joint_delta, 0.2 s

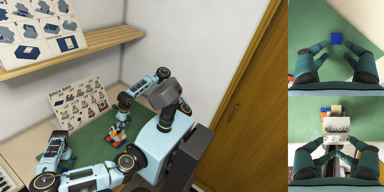R joints 111 32 -103 123 -77 79 -3, 349 -62 156, 1 -1 -100, 1 -100 1, 57, tips 19 -35 130, 19 38 131, -19 5 124, -19 -6 124. L joints 99 67 -112 113 88 -76 -101, 431 292 59, 0 0 -100, 82 57 0, 41, tips 18 29 132, 19 -28 131, -19 -28 131, -19 28 131. Torso joints 658. Base. Camera -180 582 1027, 43 -68 -59, -78 -61 14

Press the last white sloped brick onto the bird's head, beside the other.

R490497491498485491500485t500531491i500453483m500488493r500513493 L500500500500500500500501t500500500i500500500m500500500r500501500 B500500500
